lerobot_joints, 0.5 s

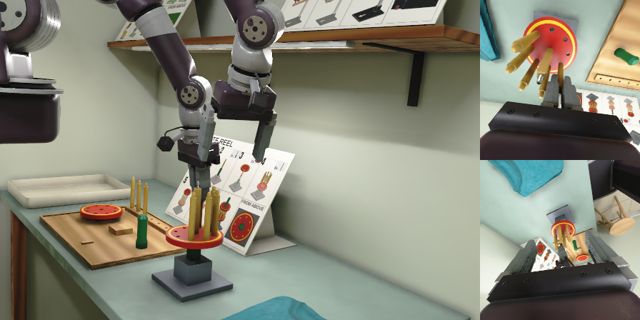R joints 29 9 46 92 29 43 -127, 389 -287 1103, 8 33 -94, -97 25 1, 94. L joints -38 48 30 67 -12 28 49, 459 -95 975, 15 1 -99, -1 100 1, 12. Torso joints 875. Base. Camera -96 -923 1225, 61 77 -17, 79 -61 7
{"right_j1.pos": 28.9, "right_j2.pos": 8.8, "right_j3.pos": 45.6, "right_j4.pos": 91.8, "right_j5.pos": 29.0, "right_j6.pos": 43.0, "right_j7.pos": -127.2, "right_grip.pos": 100, "left_j1.pos": -37.9, "left_j2.pos": 48.3, "left_j3.pos": 30.2, "left_j4.pos": 67.5, "left_j5.pos": -12.0, "left_j6.pos": 27.9, "left_j7.pos": 48.6, "left_grip.pos": 12, "t1.pos": 875.4, "forward.pos": 0.0, "left.pos": 0.0, "turn_left.pos": 0.0}

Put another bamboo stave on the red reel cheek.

{"right_j1.pos": 28.9, "right_j2.pos": 8.8, "right_j3.pos": 45.6, "right_j4.pos": 91.8, "right_j5.pos": 29.1, "right_j6.pos": 42.9, "right_j7.pos": -127.2, "right_grip.pos": 100, "left_j1.pos": -37.9, "left_j2.pos": 46.7, "left_j3.pos": 30.0, "left_j4.pos": 68.5, "left_j5.pos": -11.6, "left_j6.pos": 28.7, "left_j7.pos": 47.6, "left_grip.pos": 28, "t1.pos": 875.6, "forward.pos": 0.1, "left.pos": 0.1, "turn_left.pos": 0.0}
